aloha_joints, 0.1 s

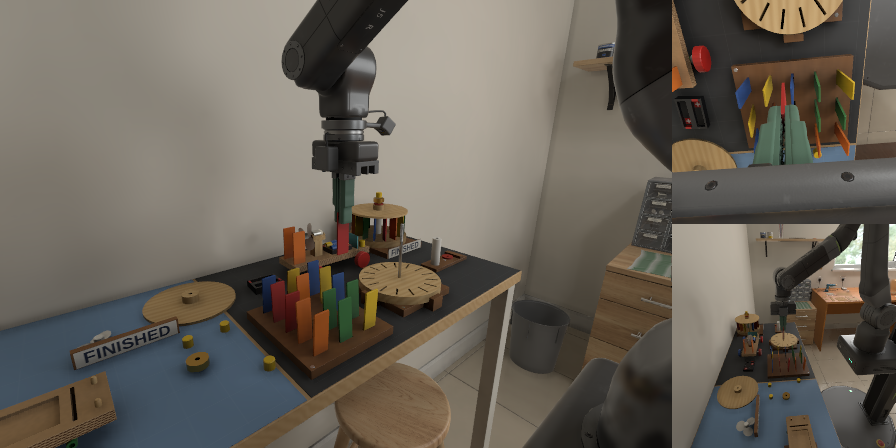R joints -7 29 94 0 57 96, 507 -9 976, 0 0 -100, -100 -1 0, 2. Torso joints 458. Base. Camera 93 339 1117, 75 -60 -28, -63 -78 0
[-0.124, 0.512, 1.633, 0.002, 0.996, 1.680, 0.02, 0.458, 0.000, 0.000, 0.000]

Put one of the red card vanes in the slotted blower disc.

[0.006, 0.544, 1.581, -0.004, 1.017, 1.553, 0.00, 0.458, 0.000, 0.000, 0.000]
